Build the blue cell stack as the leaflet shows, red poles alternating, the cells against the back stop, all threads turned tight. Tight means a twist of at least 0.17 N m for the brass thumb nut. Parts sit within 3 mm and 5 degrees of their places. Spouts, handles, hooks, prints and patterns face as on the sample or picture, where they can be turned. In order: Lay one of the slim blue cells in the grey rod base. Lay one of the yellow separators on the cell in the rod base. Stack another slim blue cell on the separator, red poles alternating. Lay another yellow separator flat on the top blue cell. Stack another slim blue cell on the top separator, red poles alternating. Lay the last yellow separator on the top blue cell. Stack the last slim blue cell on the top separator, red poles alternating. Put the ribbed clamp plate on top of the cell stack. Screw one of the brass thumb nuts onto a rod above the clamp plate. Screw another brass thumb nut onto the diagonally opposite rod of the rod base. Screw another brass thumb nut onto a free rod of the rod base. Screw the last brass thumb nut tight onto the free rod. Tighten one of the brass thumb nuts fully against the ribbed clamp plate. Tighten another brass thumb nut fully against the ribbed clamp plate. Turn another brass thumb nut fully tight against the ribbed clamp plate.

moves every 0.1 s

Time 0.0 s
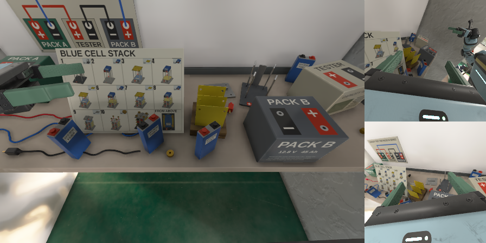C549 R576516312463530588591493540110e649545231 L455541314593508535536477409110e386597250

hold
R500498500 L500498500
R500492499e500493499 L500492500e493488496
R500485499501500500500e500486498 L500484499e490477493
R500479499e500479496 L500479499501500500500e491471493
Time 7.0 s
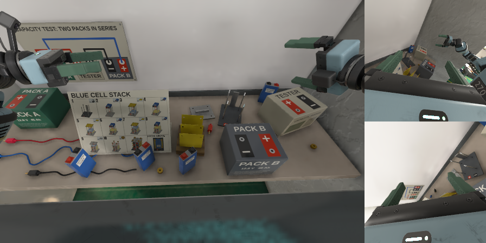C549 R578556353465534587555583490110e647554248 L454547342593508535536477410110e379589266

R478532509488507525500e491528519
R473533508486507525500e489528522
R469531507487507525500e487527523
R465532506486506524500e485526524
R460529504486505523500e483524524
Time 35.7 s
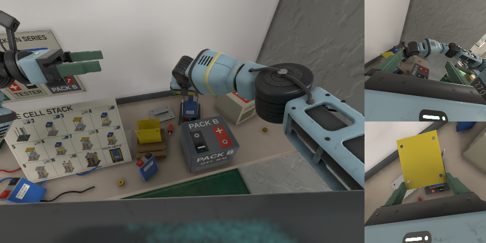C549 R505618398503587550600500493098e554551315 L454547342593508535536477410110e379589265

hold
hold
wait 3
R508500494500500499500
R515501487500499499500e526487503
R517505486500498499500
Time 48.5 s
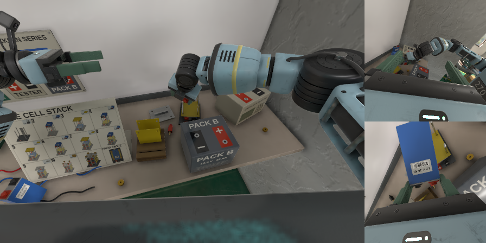C549 R502610379491589546591526467069e572544315 L454547342593508535536477410110e379589265

R512510520500488487500
R512510519500488487500
R512510518500488487500
R509508514500490489500
R506506509500493492500
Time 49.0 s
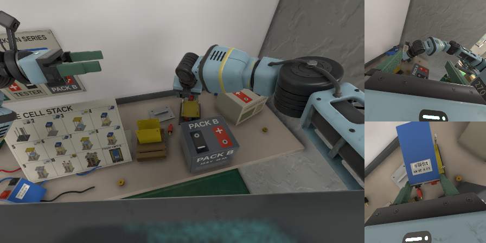C549 R508616388502591541599503488069e564549315 L454547342593508535536477410110e379589265

R503502505
hold
R500498500502500500500
hold
hold
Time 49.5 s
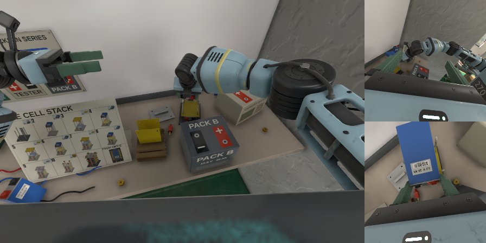C549 R508617390503591541600500491069e562549315 L454547342593508535536477410110e379589265

R500498501502500500500
hold
hold
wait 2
R507503497502498499500e508497501
R513509495502497498500e514498501
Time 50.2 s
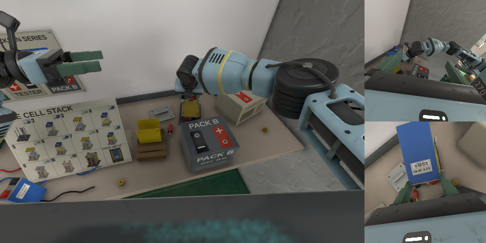C549 R511619389504590542600499493069e564549316 L454547342593507535536477410110e379589265

R511511497502498498500e509502500
R504512499e502506500
R500514500e498508500
R500522499e495513500
R500529500e493518499
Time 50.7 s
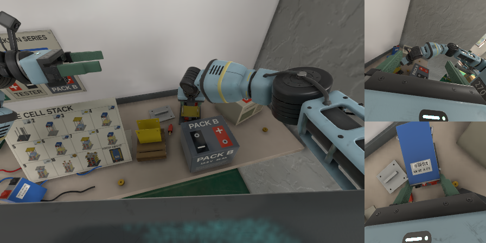C549 R512629389504590543600498495069e565554315 L454547342593507535536477410110e379590266

R501536500e490522498
R500538499e489524497
R500532500e490521497
R500523500e491516497
R501514500e494510499
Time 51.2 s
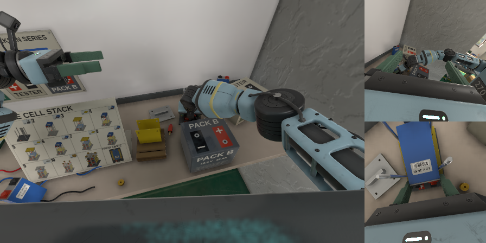C549 R512647388504590543600498495069e559565313 L454547342593508535536477410110e379589265

R501504503e496505500
R501502503e495504500
R500499503e497502501
R500500503500500500516e498500501
Re499500501
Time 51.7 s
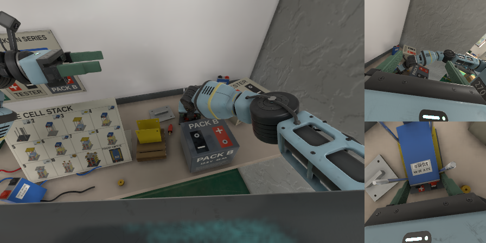C549 R512648390504591542600498495085e557567312 L454547342593508535536477410110e379589265

hold
hold
hold
hold
hold
hold
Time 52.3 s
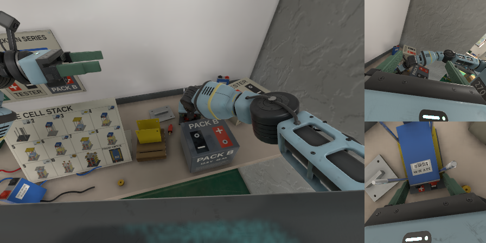C549 R512648390504590543600498495085e557567312 L454547342593508535536477410110e379589265

R499490496
R499480491
R499474490501503502500
R497476491501506504525
R495478495502510506500
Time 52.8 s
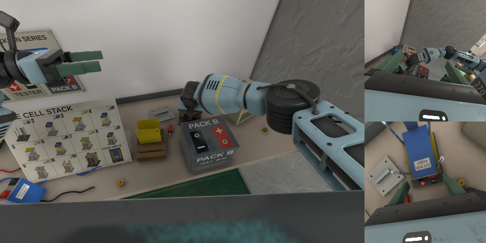C549 R512638386503590544600501490088e564560315 L454547342593507535536477410110e379589265

R493480499503514508500
R492482501503516509500e500489501
R491482502503517509500
R490482502503516510500
R489484501502516510500
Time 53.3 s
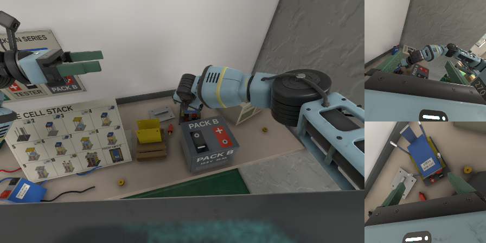C549 R507628386502588548591519463110e565555315 L454547342593507535536477410110e379589265

R489484502503516510500
R488484501503516510500
R488485500503516510500
R487486499503515510500
R486487498503515510500
